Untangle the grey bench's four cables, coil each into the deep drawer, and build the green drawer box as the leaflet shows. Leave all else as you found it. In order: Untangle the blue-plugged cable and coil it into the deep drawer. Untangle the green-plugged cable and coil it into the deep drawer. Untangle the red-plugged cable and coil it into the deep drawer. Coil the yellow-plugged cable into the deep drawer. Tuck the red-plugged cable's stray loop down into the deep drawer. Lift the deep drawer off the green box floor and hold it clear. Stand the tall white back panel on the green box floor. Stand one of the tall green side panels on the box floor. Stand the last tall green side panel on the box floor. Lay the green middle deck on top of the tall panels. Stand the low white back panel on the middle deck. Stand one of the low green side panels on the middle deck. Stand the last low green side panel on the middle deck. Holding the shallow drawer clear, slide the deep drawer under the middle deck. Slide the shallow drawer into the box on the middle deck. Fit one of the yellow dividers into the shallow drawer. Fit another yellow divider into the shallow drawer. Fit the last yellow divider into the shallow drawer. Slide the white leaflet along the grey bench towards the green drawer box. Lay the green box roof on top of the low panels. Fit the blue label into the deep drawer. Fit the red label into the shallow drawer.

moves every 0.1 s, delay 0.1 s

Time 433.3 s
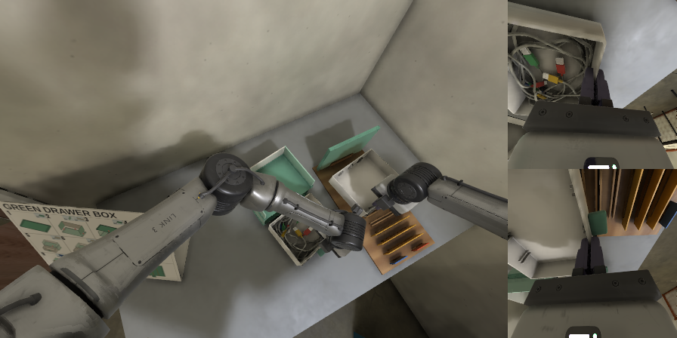C566 R593672298500600500557500418002e623579239 L554689273500600500561500421002e481610291 E517566

L496500507
hold
L499499502
L501499501
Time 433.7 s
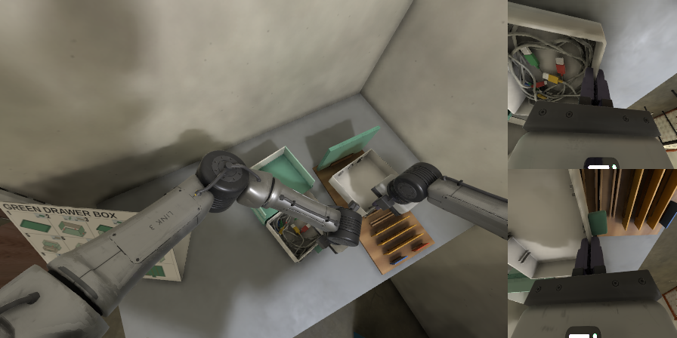C566 R593672298500600500557500418002e623579239 L553689276500600500561500421002e480610293 E517566

L502499502
L502499503
L500500503
L499500503
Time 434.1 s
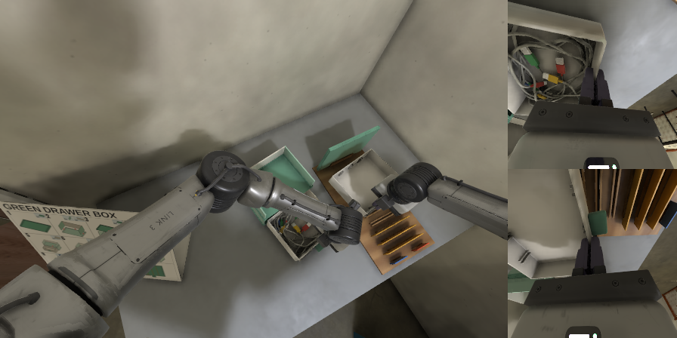C566 R593672298500600500557500418002e623579239 L553689277500600500561500421002e480610292 E517566

L498499504
hold
hold
L499500501501501501500
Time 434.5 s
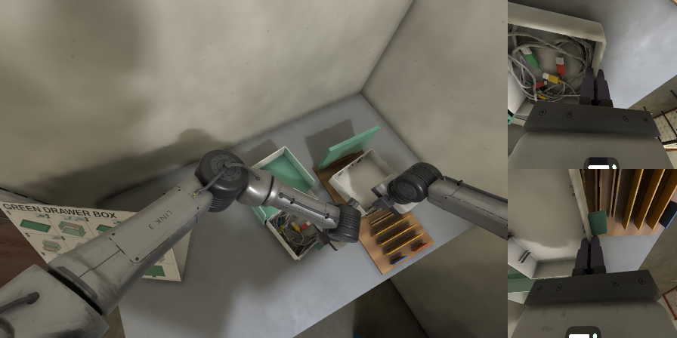C566 R593672298500600500557500418002e623579239 L553689277501600500562500421002e479610293 E517566

hold
hold
L500499501
hold
L498499504
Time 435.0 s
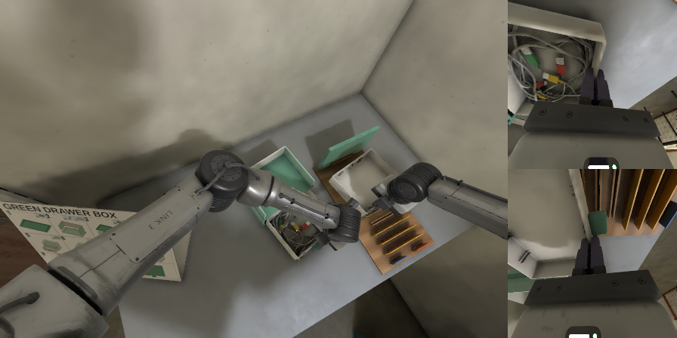C566 R593672298500600500557500418002e623579239 L553689278500600501562500421002e479610293 E517566

L495499507
L492499508500502500500
L492499507500503500500
L491499507501503501500
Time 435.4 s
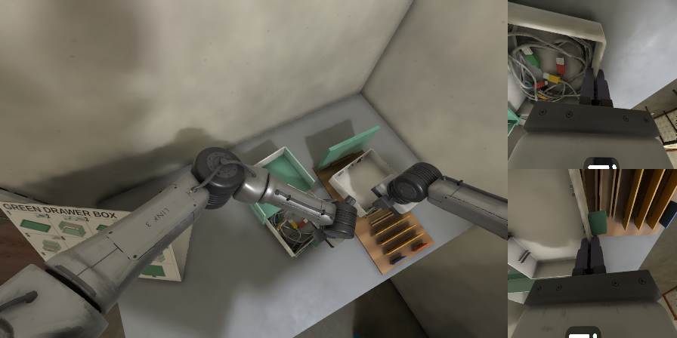C566 R593672298500600500557500418002e623579239 L550689280501600500560500420002e477610294 E517566

L491499508501503501500
L491500508
L492500509500502500500e494495506
L492499510
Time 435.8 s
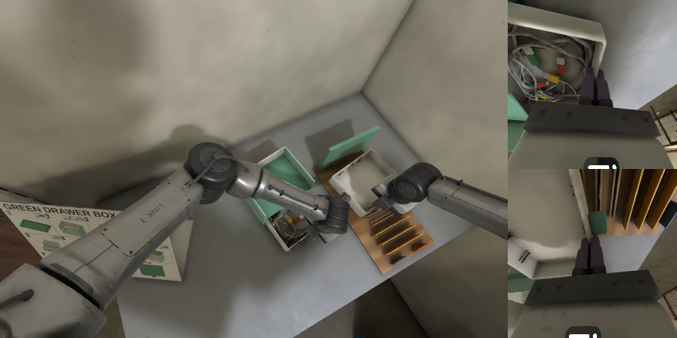C566 R593672298500600500557500418002e623579239 L546689283500600500557500418002e474609297 E517566

L491499513
L490500515
L489500517
L488499517
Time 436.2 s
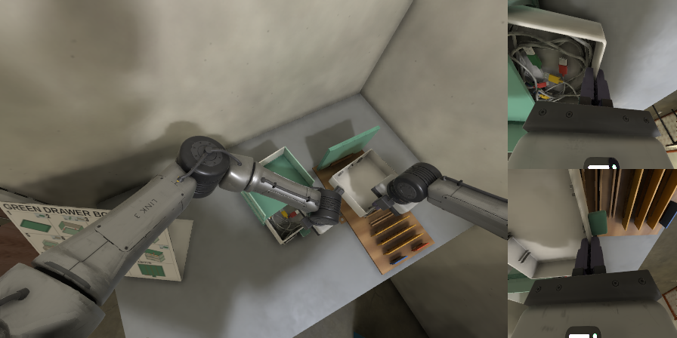C566 R593673298500600500557500418002e623579239 L542689289501600500557500418002e470608300 E517566

L488499517501500501500
L489500517
L489500516
L491501513
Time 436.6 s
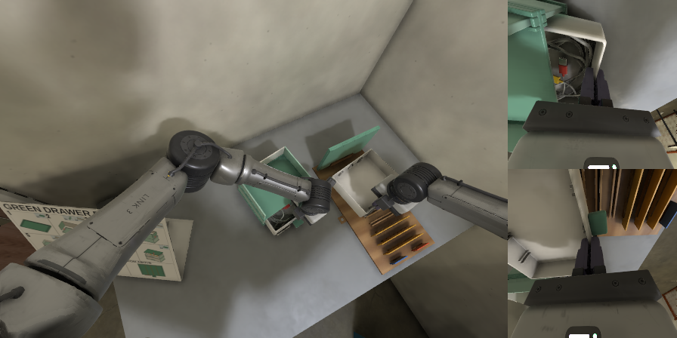C566 R593673298500600500557500418002e623579239 L537690296500600501557500418002e465607302 E517566

L494501509
L497501505
hold
hold
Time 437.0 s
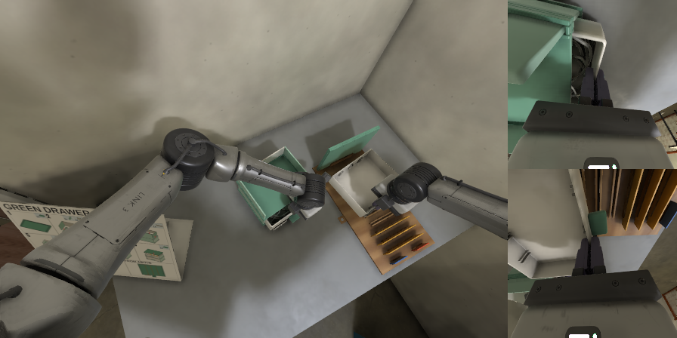C566 R593673298500600500557500418002e623579239 L535690300500600501557501418002e462607303 E517566

L500499500500500500500
hold
hold
L500500500500500500513
hold
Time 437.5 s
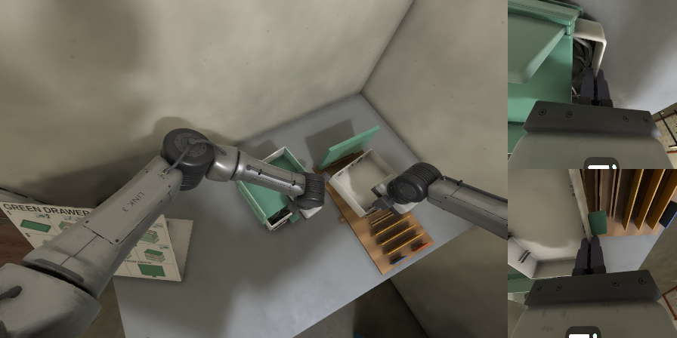C566 R593673298500600500557500418002e623579239 L535690300500600501557500418002e462607304 E517566

hold
hold
L500499500
L500490500
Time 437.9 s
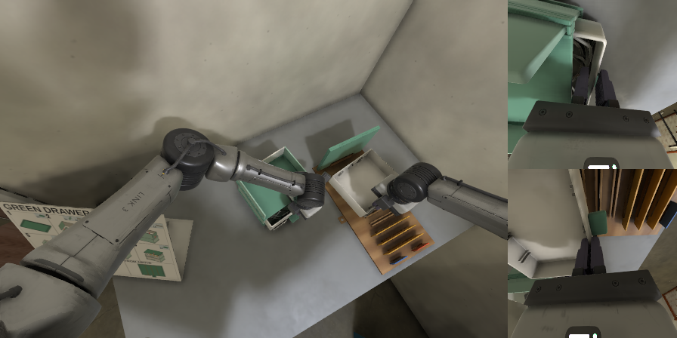C566 R593673298500600500557500418002e623579239 L535690300500600501557500418015e462607304 E517566

L500482499501500500484e499487507
L501483496503500502500
L502490491506500505500
L503496486510500508500
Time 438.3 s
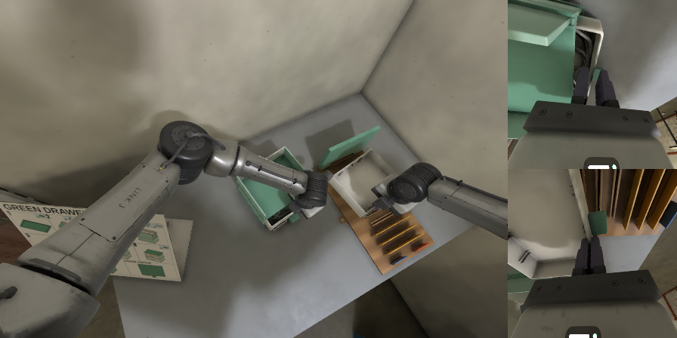C566 R593672298500600500557500418002e623579239 L535684299499600503557503418015e462603305 E517566

L502500485512500509500
L501506490510499507500
L498512497506500504500
L496514503503500502500
